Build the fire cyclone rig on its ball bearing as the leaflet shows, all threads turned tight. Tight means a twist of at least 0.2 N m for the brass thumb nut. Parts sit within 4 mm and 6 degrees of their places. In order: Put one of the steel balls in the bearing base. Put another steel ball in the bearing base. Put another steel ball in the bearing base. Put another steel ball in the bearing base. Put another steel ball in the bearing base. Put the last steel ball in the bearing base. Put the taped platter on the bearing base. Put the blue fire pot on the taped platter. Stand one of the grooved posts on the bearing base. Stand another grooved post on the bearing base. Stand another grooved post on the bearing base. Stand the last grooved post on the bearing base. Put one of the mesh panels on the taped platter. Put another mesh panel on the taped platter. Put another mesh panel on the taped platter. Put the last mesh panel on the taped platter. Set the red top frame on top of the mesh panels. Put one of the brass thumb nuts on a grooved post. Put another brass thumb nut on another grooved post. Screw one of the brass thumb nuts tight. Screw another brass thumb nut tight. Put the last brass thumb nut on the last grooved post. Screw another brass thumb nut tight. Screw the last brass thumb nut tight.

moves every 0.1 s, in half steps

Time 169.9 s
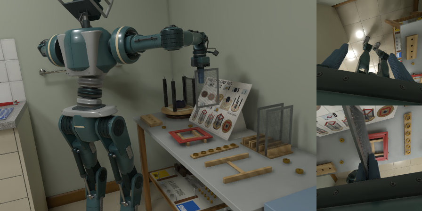C512 R552545594501600499535499406003e517488526 L390515708500600500599500486091e319486698

R463500604
R462498602
R462498602
R464494601
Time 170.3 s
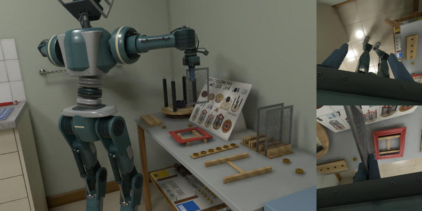C512 R544545617501600499535499406003e530489540 L390515708500600500599500486091e319486698

R466486601
R468474600
R469460598
R473448590
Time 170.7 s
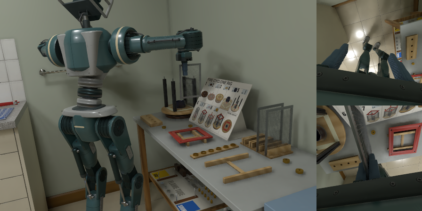C512 R537539638501600499535499406003e541491561 L390515708500600500599500486091e319486698

R478436585e524486595 Le499500498
R481426580e516476593
R484422577
R484422575
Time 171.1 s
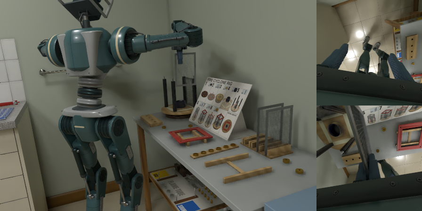C512 R533523656501600499535499406003e545487582 L390515708500600500599500486091e319486698

R484422577
R483426580e488458591
R480436586e479440587
R480452593e470442587
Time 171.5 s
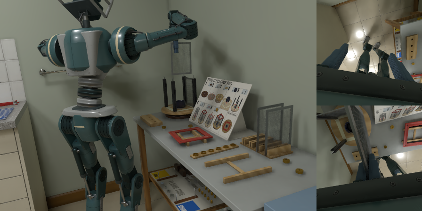C512 R529508674500600499535499406003e542478602 L390515708500600500599500486091e319486698

R480470601e463458591
R480488605e458476595
R478498608e450486597
R476504608e440492598
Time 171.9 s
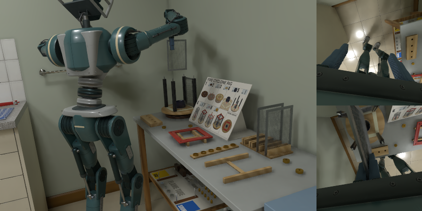C512 R524505697500600499535499406003e533471623 L390515708500600500599500486091e319486698

R478506608e428494599
R480512599502502499500
R486522575
R493534548
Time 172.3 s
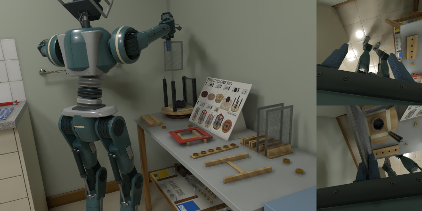C512 R519508716501600499534499406003e517470642 L390515708500600500599500486091e319486698

R500542521
R501536504
R502520499
hold
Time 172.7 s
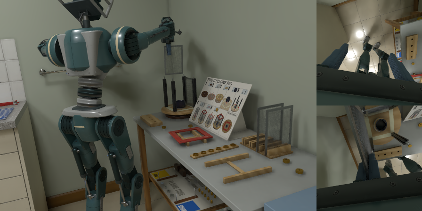C512 R519514717501600500534500406003e516474643 L390515708500600500599500486091e319486698

hold
hold
R498500499499500498500
R495500497501498496500
R495502495502498493500
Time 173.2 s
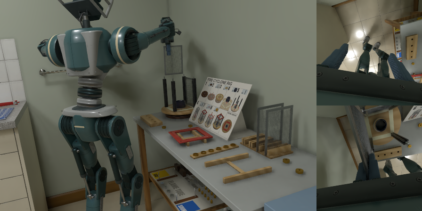C512 R519514717502600500535499406003e517474643 L390515708500600500599500486091e319486698

R495504495
R497506497501500498500
R498508501
R500510500
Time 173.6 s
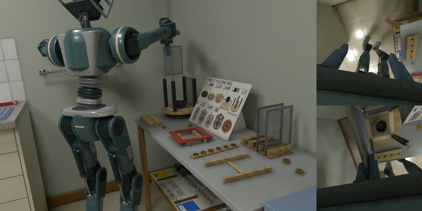C512 R518515716505600501535500406003e518474642 L390515708500600500599500486091e319486698

R500510500
R500510500
R500510500
R500508500
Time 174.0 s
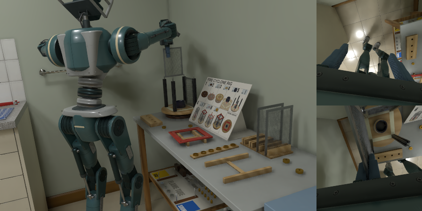C512 R518518716505600501535499406003e519476642 L390515708500600500599500486091e319486698

R500504500
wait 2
R500500500
R500502500
R500504500
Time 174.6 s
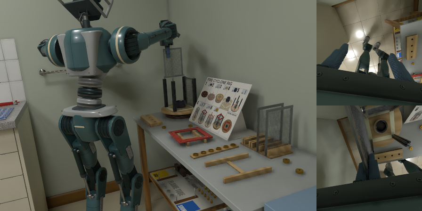C512 R518519717505600501535499406003e519476641 L390515708500600500599500486091e319486698

R500506500
R500506500
R500506500
R500506500
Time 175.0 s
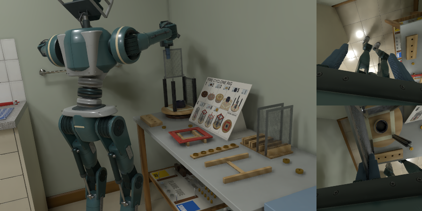C512 R518520717505600501535500406003e519477641 L390515708500600500599500486091e319486698

R500508500
R500508500
hold
hold
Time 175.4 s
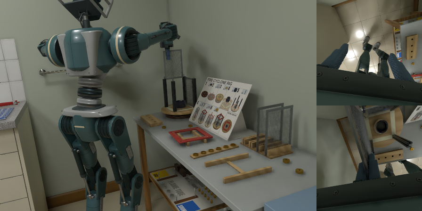C512 R518522717505600501535499406003e520478641 L390515708500600500599500486091e319486698

hold
R500522500
R500546500e506514500
R500562500
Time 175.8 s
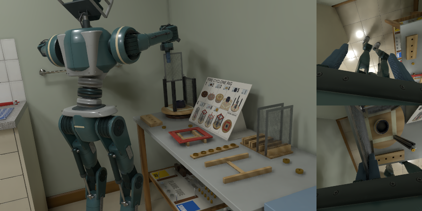C512 R518528717505600501535499406003e520479641 L390515708500600500599500486091e319486698

R500566500
R499570498
R502570499
R500572500
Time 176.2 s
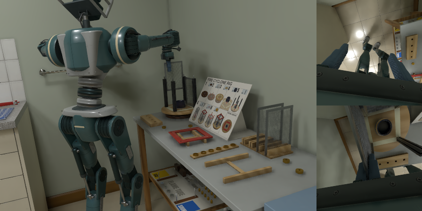C512 R518544716505600501535499406003e522487641 L390515708500600500599500486091e319486698

R500570500
R500570500e499528502
R500568500
R500566500499500498500
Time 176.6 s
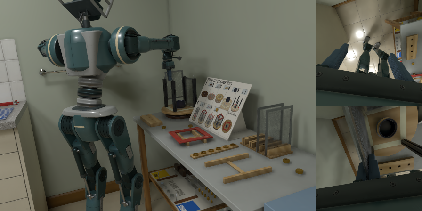C512 R518559716505600501535499406003e522494641 L390515708500600500599500486091e319486698

R500562500
R500546500
R500528500
R500518500
